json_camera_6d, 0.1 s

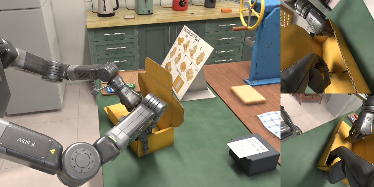R 9 206 993, 12 95 30, -41 -23 88, 18, tips 15 26 124, 23 58 124, 6 58 123, -10 41 55, -22 41 52. L -27 95 1166, 25 74 63, -69 -32 65, 0, tips 15 -39 106, 20 -52 107, 7 -45 62, -10 -43 56, -22 -42 50. Base. Camera 688, -3 -87 -49
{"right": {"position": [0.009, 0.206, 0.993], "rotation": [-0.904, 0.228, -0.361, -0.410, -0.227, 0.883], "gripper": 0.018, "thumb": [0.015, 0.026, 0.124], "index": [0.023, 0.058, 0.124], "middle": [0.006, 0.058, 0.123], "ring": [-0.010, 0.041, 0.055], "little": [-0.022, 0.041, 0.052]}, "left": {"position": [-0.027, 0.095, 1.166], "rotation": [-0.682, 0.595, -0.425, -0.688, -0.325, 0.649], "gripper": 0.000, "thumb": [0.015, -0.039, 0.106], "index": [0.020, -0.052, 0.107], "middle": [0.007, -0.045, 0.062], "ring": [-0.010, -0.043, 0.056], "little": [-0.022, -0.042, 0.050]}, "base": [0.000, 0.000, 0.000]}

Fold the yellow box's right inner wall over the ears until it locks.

{"right": {"position": [0.010, 0.199, 0.987], "rotation": [-0.907, 0.223, -0.358, -0.405, -0.232, 0.884], "gripper": 0.003, "thumb": [0.016, 0.032, 0.123], "index": [0.023, 0.059, 0.124], "middle": [0.006, 0.059, 0.122], "ring": [-0.010, 0.041, 0.054], "little": [-0.022, 0.041, 0.052]}, "left": {"position": [-0.026, 0.097, 1.168], "rotation": [-0.680, 0.597, -0.425, -0.690, -0.326, 0.646], "gripper": 0.001, "thumb": [0.023, -0.063, 0.088], "index": [0.024, -0.032, 0.090], "middle": [0.007, -0.045, 0.063], "ring": [-0.010, -0.043, 0.056], "little": [-0.021, -0.042, 0.051]}, "base": [0.000, 0.000, 0.000]}
